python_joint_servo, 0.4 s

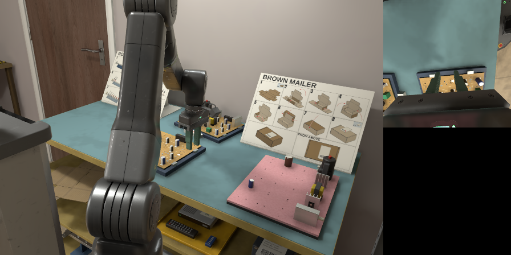R joints -24 36 88 0 56 118, 530 141 79, 0 0 -100, -100 7 0, 33. Torso joints 391. Base. Camera -286 -362 568, 77 49 -41, 54 -84 3
arm.servo_j([-0.422, 0.636, 1.528, 0.006, 0.978, 2.065])
arm.gripper.move(0.033)
torso.move(0.391)
base.move(0.000, 0.000, 0.000)

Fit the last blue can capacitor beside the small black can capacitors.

arm.servo_j([-0.288, 0.586, 1.620, -0.003, 0.940, 1.635])
